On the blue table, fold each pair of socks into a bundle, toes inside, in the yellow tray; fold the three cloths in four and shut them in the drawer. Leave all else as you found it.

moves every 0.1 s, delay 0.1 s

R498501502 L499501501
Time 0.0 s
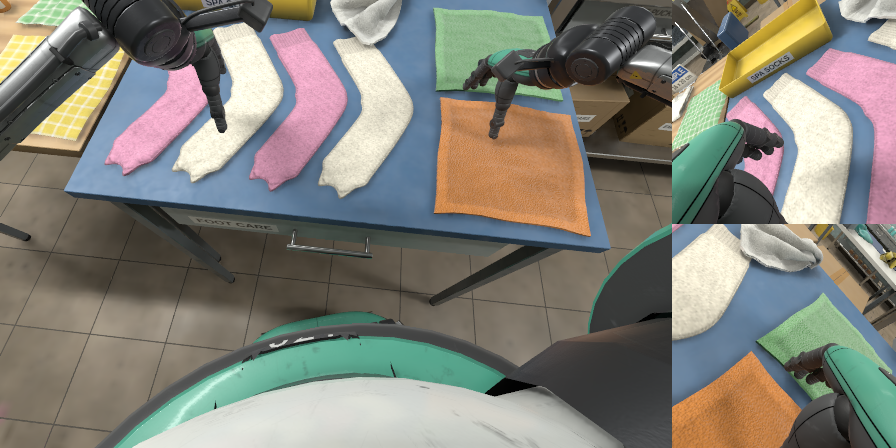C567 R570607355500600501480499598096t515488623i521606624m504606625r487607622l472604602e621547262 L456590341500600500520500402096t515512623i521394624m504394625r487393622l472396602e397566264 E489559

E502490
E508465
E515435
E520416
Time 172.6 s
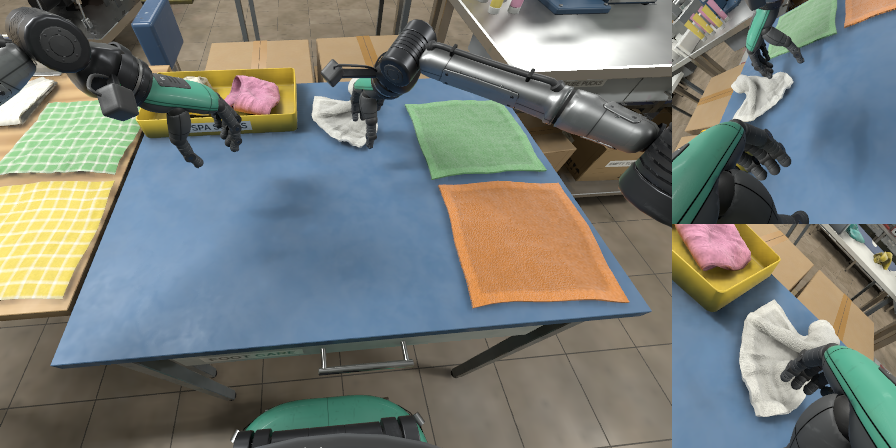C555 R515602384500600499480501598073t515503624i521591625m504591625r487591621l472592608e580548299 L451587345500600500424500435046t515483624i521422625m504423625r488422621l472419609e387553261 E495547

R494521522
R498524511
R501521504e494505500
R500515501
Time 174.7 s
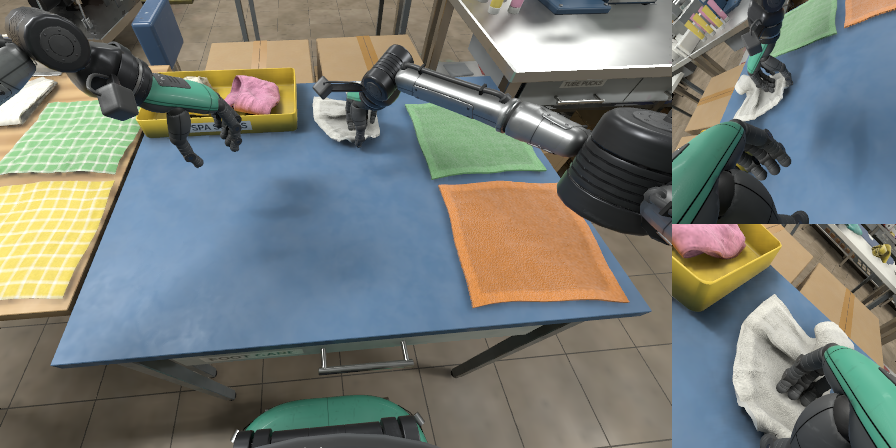C555 R513613391500600501482499598040t515519624i521574625m504574625r487574621l472568609e571552301 L451587345500600500424501435046t515483624i521422625m504423625r488422621l472419609e387553262 E495547

Rt500504500i500496500m500496501r500495500l500495500
Rt500504500i501496500m500496500r500495500l500495500
Rt500504500i501496500m500495500r500495500l500495500
Rt500505500i500496500m500495500r500495500l500495500
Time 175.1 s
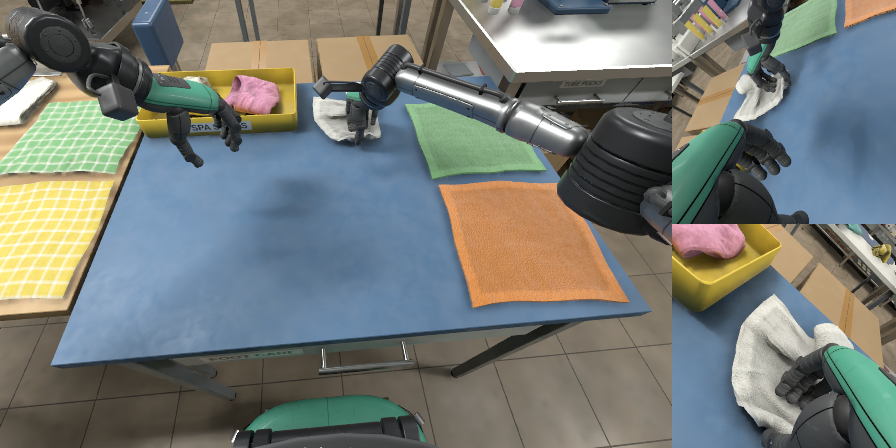C555 R513613391500600501482499598030t515524624i521569625m504569625r487568621l472561609e571552301 L451587345500600500424501435046t515483624i521422625m504423625r488422621l472419609e387553262 E495547

Rt500505500i500496500m500496500r500495500l501495500
Rt500505500i500496500m500496500r500495500l501495500
Rt500505500i500496500m500496500r500495500l500495500
Rt500505500i500495500m500496500r500495500l500495500
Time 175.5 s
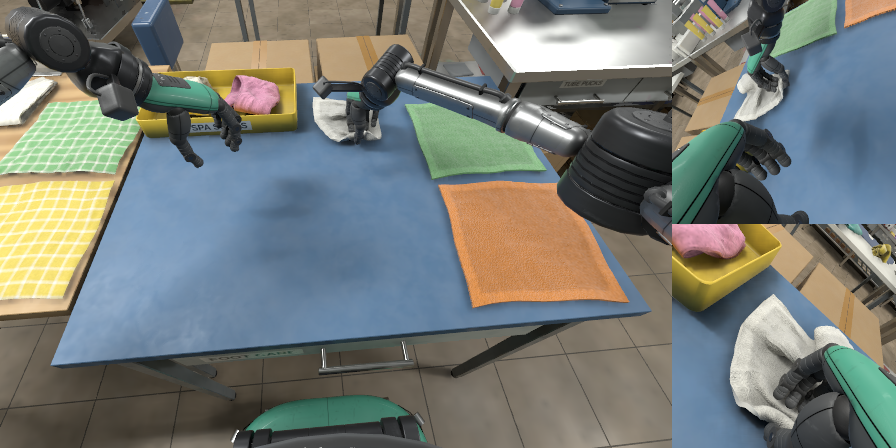C555 R513613391500600501482499598020t515529625i521565625m504563625r487562622l472555609e571552301 L451587345500600500424501435046t515483624i521422625m504423625r488422621l472419609e387553262 E495547

Rt500505500i500495500m500496500r500495500l500495500
Rt500506500i500495500m500496501r500495500l500495500
Rt500506500i500494500m500496501r500495500
Rt500507499i500493499m500495500r500495500
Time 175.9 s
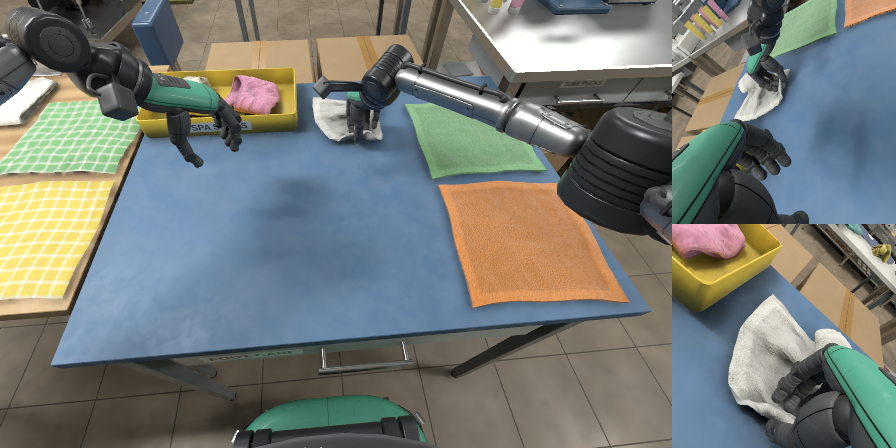C555 R513613391500600501482499598013t515533625i521562626m504559626r487557622l472550609e571552301 L451587345500600500424501435046t515483624i521422625m504423625r488422621l472419609e387553262 E495547

Rt501508499i500492499m500494499r500494500
Rt501504499m500493499r500494500
Ri499497499r500494499
Rm500493499
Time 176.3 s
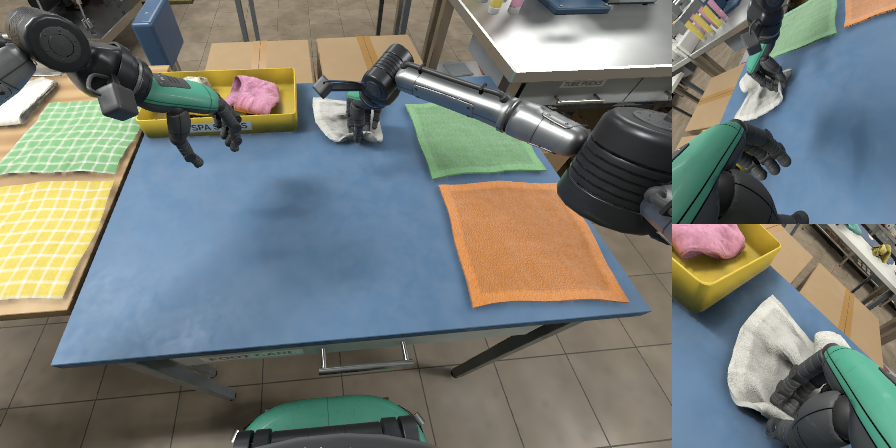C555 R513612391500600501482499598010t514532626i522558627m504555626r487550622l472549609e571552301 L451587345500600500424501435046t515483624i521422625m504423625r488422621l472419609e387553262 E495547

Rm500493499
Rt501513497i500493498m500497498r501500500l500502500
Rt503529490i499485495m501494496
Rt505541481i499478491m501490494l500501500
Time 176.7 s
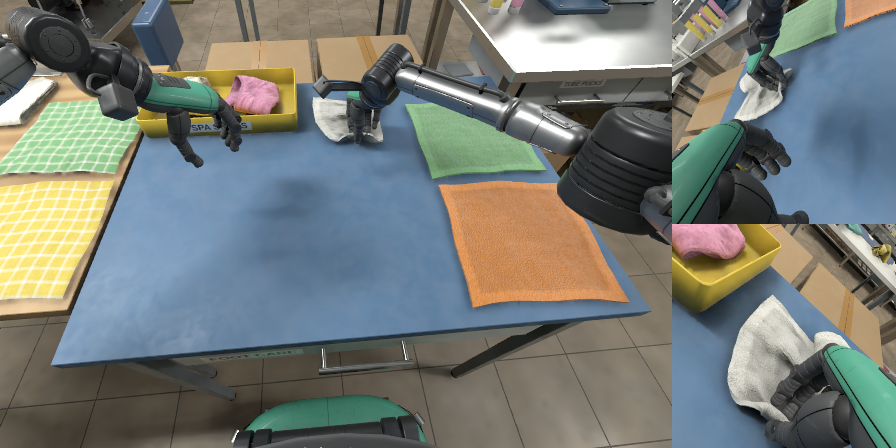C555 R513613391500600500482500598007t514533626i521558626m504554626r488549622l472550609e571552301 L451587345500600500424501435046t515483624i521422625m504423625r488422621l472419609e387553262 E495547

Rt506543477i498477489m501488493r500499500
hold
Rt507541478
hold
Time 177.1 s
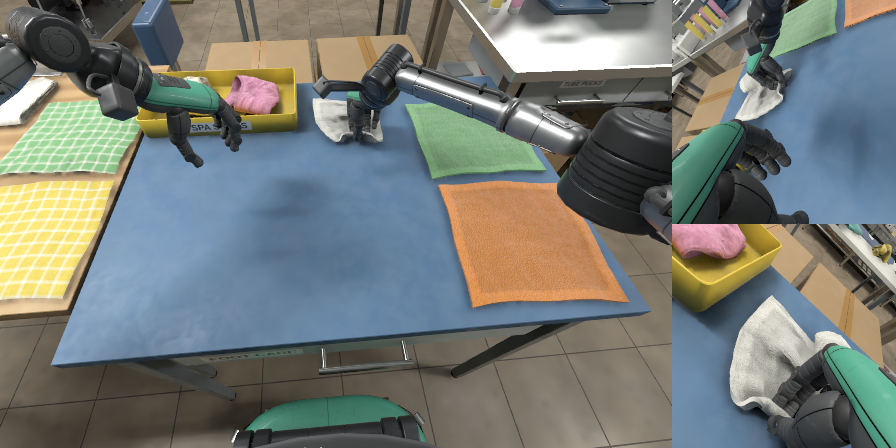C555 R513613391500600500482500598005t516536625i522557626m504554626r487549622l472550609e571552301 L451587345500600500424501435046t515483624i521422625m504423625r488422621l472419609e387553262 E495547

hold
R501500498
R501497497
R502494496
R502490494
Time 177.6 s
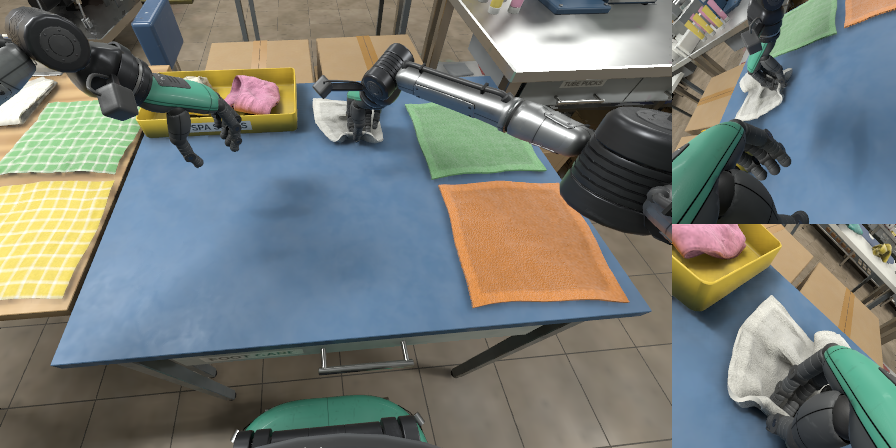C555 R513612390500600500482500598005t516536625i523557626m504555626r487550623l472550609e573551301 L451587345501600500424500435046t515483624i521422625m504423625r488422621l472419609e387553261 E495547

R502488494
R501489495
R501492496
R501495497
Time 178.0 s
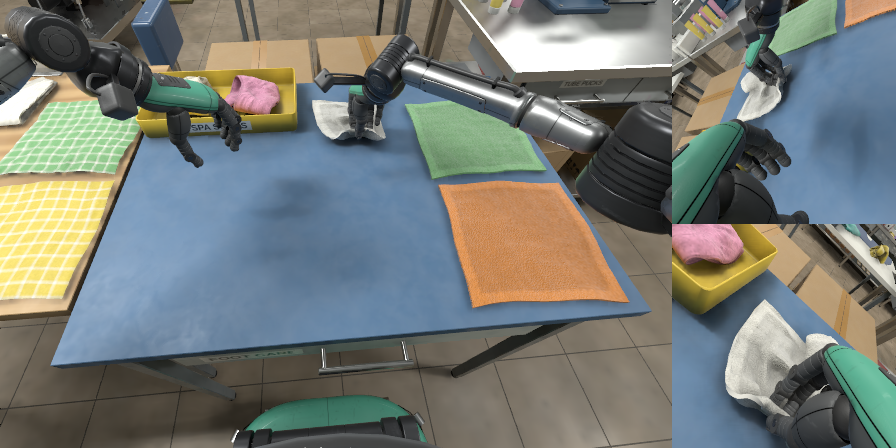C555 R514608388500600500482500598005t516536625i523557626m504555626r487550623l472550609e576550300 L451586345500600500424501435046t515483624i521422625m504423625r488422621l472419609e387553262 E495547

R500497499
hold
hold
hold
